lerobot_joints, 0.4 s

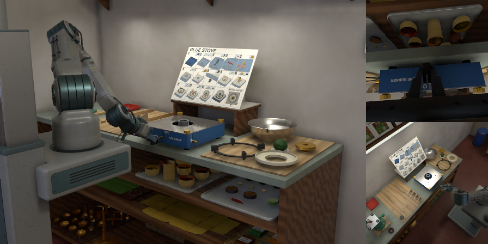R joints -64 61 -40 141 8 -53 -134, 504 121 48, 81 1 -59, -1 100 0, 13. Torso joints 517. Base. Camera -640 -1042 508, 74 64 -23, 65 -76 0
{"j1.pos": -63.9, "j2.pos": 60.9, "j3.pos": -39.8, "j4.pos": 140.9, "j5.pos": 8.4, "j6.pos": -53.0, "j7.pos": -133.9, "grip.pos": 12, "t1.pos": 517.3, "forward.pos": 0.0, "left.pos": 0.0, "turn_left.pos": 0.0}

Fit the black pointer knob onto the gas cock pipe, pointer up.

{"j1.pos": -61.6, "j2.pos": 61.1, "j3.pos": -40.3, "j4.pos": 137.4, "j5.pos": 5.9, "j6.pos": -51.8, "j7.pos": -133.6, "grip.pos": 0, "t1.pos": 517.3, "forward.pos": 0.0, "left.pos": 0.0, "turn_left.pos": 0.0}
